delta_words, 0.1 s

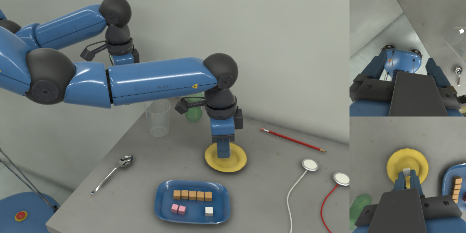R 118 551 558, 13 99 3, -5 4 -100, 15. L -142 510 756, 0 100 0, 34 0 -94, 94. Camera 589, 0 63 78, 100 0 0

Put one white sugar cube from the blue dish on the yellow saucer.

R right 1 down 13 tipaway 0 close 15 L right 0
